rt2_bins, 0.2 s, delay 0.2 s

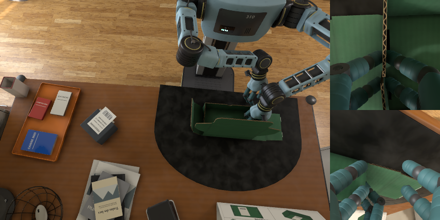R 399 147 55, 43 24 -87, -49 87 0, 41, tips 19 -29 131, 19 29 131, -19 29 131, -19 -30 131. L 510 140 28, 27 0 -96, 0 -100 0, 0, tips 19 5 130, 19 -7 130, -19 -8 127, -19 6 127. Base. Camera 835 -219 980, -34 -6 -94, -13 99 -2

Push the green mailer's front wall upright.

0 118 87 150 126 154 114 160 128 128 128 128 128 128 128 128 128 128 131 128 128 128 128 128 128 128 255 128 128 128 128 128 128 128 128 128 128 128 128 128 128 128
